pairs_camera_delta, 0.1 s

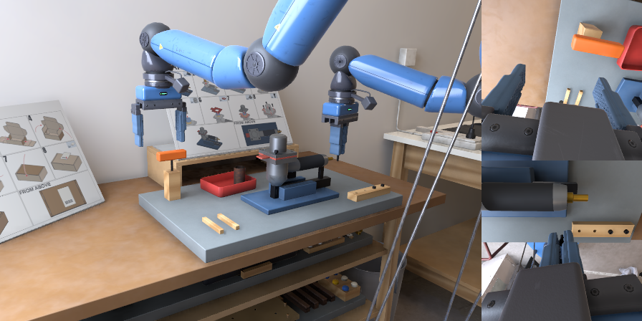R 251 -29 1091, -2 96 27, 71 -17 68, 8. L -190 -52 989, -2 96 27, 83 -13 54, 94. Base. Camera 419, 2 -96 -27

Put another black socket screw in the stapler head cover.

R: position x=-37 y=-33 z=-7 rotation rx=+0.4 ry=-6.4 rz=-1.0 grip=-8 | L: position x=+0 y=+0 z=+0 | base forward=+0 left=+0 turn_left=+0.0
